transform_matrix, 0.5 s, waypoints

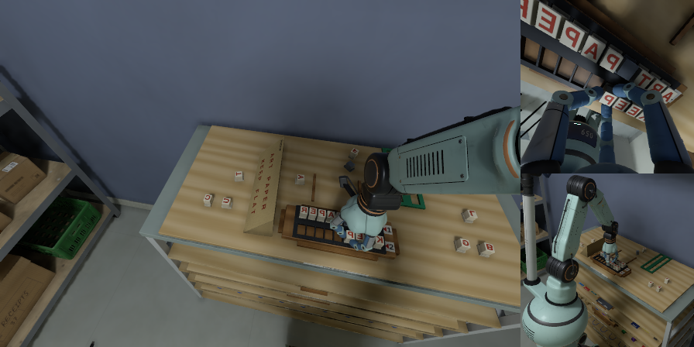R 346 54 916, 1 0 -100, 2 -100 0, 19, tips 0 -15 145, 16 9 146, -17 8 146. Base. Camera 48 225 1489, 61 12 -78, 20 -98 0
matrix: 1.000 0.017 0.009 0.346 0.017 -1.000 0.002 0.054 0.009 -0.002 -1.000 0.916; gripper: 0.019; thumb: 0.000 -0.015 0.145; index: 0.016 0.009 0.146; middle: -0.017 0.008 0.146
base: 0.000 0.000 0.000

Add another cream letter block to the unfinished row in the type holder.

matrix: 1.000 0.017 0.009 0.346 0.017 -1.000 0.002 0.054 0.009 -0.002 -1.000 0.917; gripper: 0.027; thumb: 0.000 -0.019 0.145; index: 0.020 0.010 0.146; middle: -0.020 0.010 0.146
